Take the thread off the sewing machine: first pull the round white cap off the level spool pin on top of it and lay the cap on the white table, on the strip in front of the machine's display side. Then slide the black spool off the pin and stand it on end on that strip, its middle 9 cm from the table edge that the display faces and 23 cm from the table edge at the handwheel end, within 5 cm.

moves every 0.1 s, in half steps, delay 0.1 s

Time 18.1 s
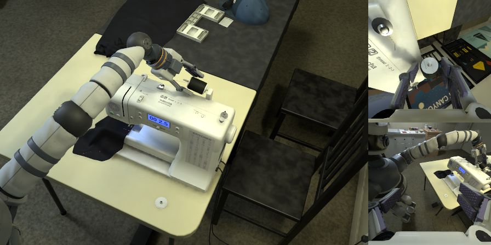C553 R497662287447549569575490565120e487662202 L519700441567573512538452579052e445668378

hold
hold
hold
L500500500500500500492
hold
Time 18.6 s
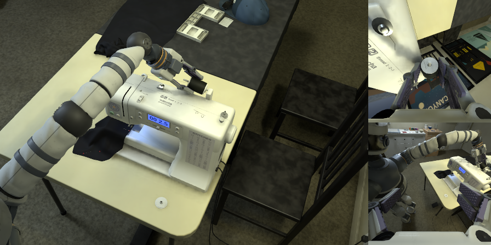C553 R497662287447549569575490565120e487662202 L519699441567573512538452579040e445668378

hold
L490496503
L477494509
L461490514
L451490519
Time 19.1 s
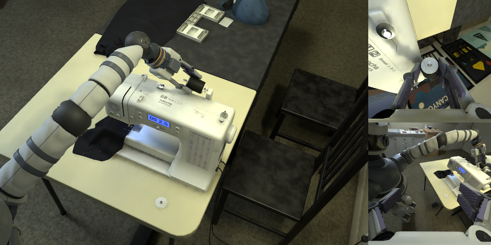C553 R497662287447549569575490565120e487662202 L517699442567573512538451579040e444667377

L441488520
L434490524
L439488522
L449492519
